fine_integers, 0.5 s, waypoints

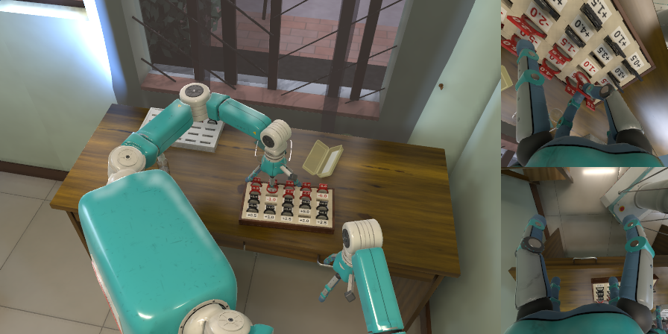R 397 -278 181, 0 0 -100, 0 100 0, 126, tips 0 -73 123, 72 0 123, 0 72 123, -72 0 123. L 467 147 95, 0 0 -100, -63 -78 0, 0, tips 0 6 123, 85 0 118, 0 -7 123, -81 0 120. Base. Camera -80 -592 1197, 35 56 -75, 85 -53 0
39703,-27752,18138,-3,-31398,-4,12610,0,-7257,12321,7240,0,12327,0,7239,12327,-7240,0,12327,46747,14738,9467,-29595,10458,67,0,0,552,12289,8471,0,11774,0,-739,12261,-8078,0,12012,0,0,0

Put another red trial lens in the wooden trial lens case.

39695,-27748,18144,-3,-31391,-4,12610,0,-7253,12323,7235,0,12329,0,7235,12329,-7235,0,12329,46762,14672,8221,-29622,10407,75,0,0,-109,11911,8497,0,11780,0,231,11694,-8469,0,11702,-28,3,0
